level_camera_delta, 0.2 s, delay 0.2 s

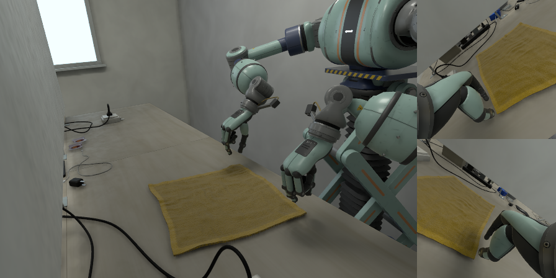R 62 337 816, -5 100 -2, -92 -6 -38, 12, tips 15 28 124, 15 65 125, 6 44 75, -10 40 66. L 186 338 529, 14 99 5, 91 -15 38, 12, tips 15 -28 125, 15 -65 125, 6 -44 75, -10 -40 66. Camera 1141, -3 34 94, 100 8 0

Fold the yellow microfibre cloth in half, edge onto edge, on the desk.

R502509497500500500503t500498500i500502500m501500499r500500499 L498510502498500505502t500500500i500498500m500500500r500500500
